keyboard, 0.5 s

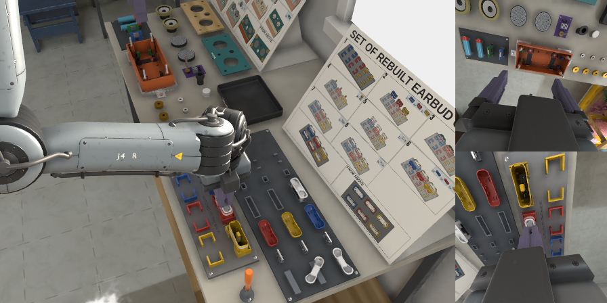R -10 738 517, 0 100 0, -93 0 -37, 5. L -242 607 1039, 0 100 0, 36 0 -93, 94. Base. Camera 1552, 0 75 66, 100 0 0

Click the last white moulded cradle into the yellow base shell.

R> d68 r14 w19 z24
